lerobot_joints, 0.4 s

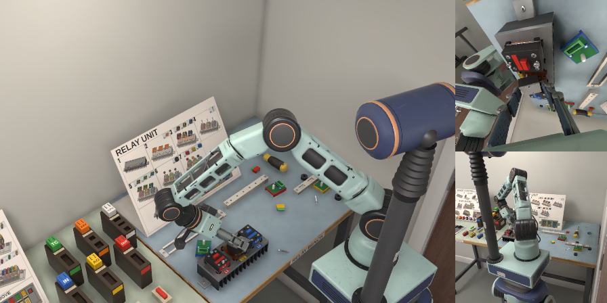R joints -32 49 27 87 -27 93 -33, 316 256 94, -25 -63 -73, 93 7 -37, 53. Torso joints 365. Base. Camera -496 985 1382, 58 -49 -65, -62 -78 4
{"j1.pos": -32.4, "j2.pos": 49.4, "j3.pos": 27.3, "j4.pos": 87.4, "j5.pos": -26.6, "j6.pos": 92.8, "j7.pos": -32.7, "grip.pos": 39, "t1.pos": 365.5, "forward.pos": 0.0, "left.pos": 0.0, "turn_left.pos": 0.0}

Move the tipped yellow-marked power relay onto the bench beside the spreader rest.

{"j1.pos": -32.4, "j2.pos": 49.4, "j3.pos": 27.3, "j4.pos": 87.4, "j5.pos": -26.6, "j6.pos": 92.8, "j7.pos": -32.7, "grip.pos": 25, "t1.pos": 365.5, "forward.pos": 0.0, "left.pos": 0.0, "turn_left.pos": 0.0}
